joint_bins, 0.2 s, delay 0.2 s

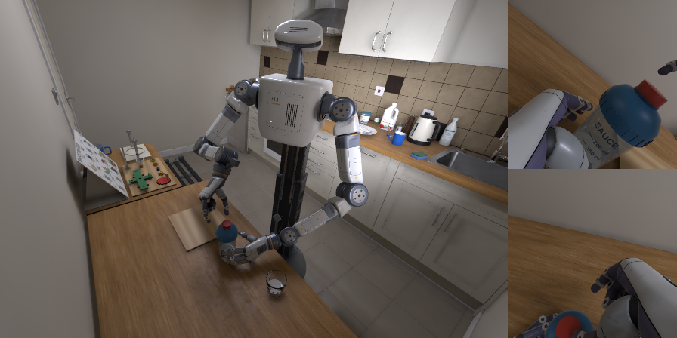R joints 29 26 -50 115 8 -79 93, 542 -46 1051, 20 48 -85, 90 -44 -3, 37, tips 15 11 125, 15 83 126, 6 43 74, -10 40 66, -22 39 59. L joints 12 24 -45 76 -29 14 134, 521 3 919, 8 -97 -24, -100 -9 0, 96, tips 9 19 120, 22 -104 125, 4 -109 126, -12 -104 121, -28 -102 103. Torso joints 881. Camera 1038 363 1620, -76 -41 -50, -50 86 5

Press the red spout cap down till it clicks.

107 152 139 153 123 134 146 171 128 128 128 128 128 128 128 128 128 128 128 128 128 128 128 155 164 89 159 131 93 148 254 128 128 128 128 128 128 128 128 128 128 128 128 128 128 128 127
